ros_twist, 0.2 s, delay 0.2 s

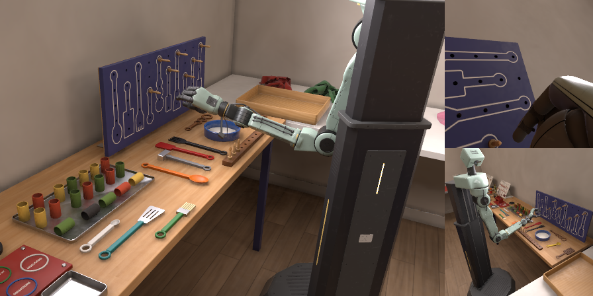R 360 614 194, 70 69 -19, -39 59 71, 12, tips 19 34 148, 21 78 150, 8 52 89, -13 49 80. Base. Camera -1281 648 744, 90 -11 -42, -10 -99 5

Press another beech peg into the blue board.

twist: {linear: {x: -0.070, y: -0.143, z: -0.044}, angular: {x: -0.27, y: 0.72, z: -0.45}}
gripper: {position: 0.012}
thumb: {thumb_x: 0.000, thumb_y: 0.000, thumb_z: 0.000}
index: {index_x: 0.000, index_y: 0.000, index_z: 0.000}
middle: {middle_x: 0.000, middle_y: 0.000, middle_z: 0.000}
ring: {ring_x: 0.000, ring_y: 0.000, ring_z: 0.000}
cmd_vel: {linear: {x: 0.000, y: 0.000}, angular: {z: 0.00}}
